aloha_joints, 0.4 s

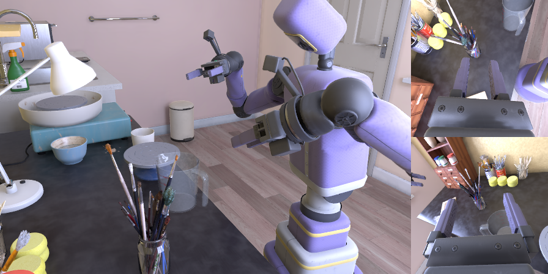R joints 27 52 22 144 -100 61 27, 343 -148 369, 76 64 -7, 61 -76 -23, 68. L joints 50 83 -11 101 -56 75 -53, 371 257 336, 50 -68 -54, -87 -41 -29, 28. Torso joints 291. Camera 574 731 552, -25 -89 -38, -96 27 0
[0.877, 1.443, -0.190, 1.761, -0.974, 1.311, -0.931, 0.41, 0.475, 0.904, 0.380, 2.511, -1.739, 1.069, 0.463, 1.00, 0.291]

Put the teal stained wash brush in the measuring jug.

[1.322, 1.088, -0.454, 1.554, -1.338, 1.665, -0.903, 0.41, 0.481, 0.908, 0.379, 2.510, -1.736, 1.070, 0.467, 1.00, 0.290]
